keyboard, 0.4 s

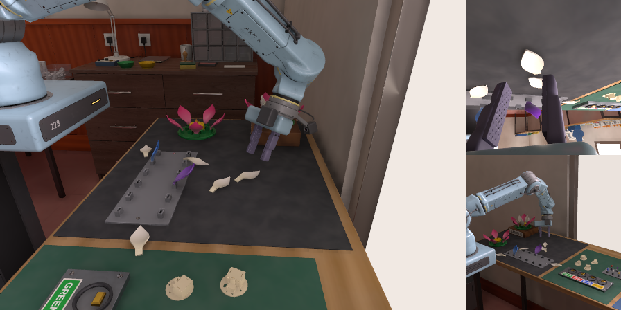R 66 271 558, -34 90 -26, 60 0 -80, 35. Camera 324, 0 44 90, 100 0 0

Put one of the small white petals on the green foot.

> d2 f1 s1 k1 e2
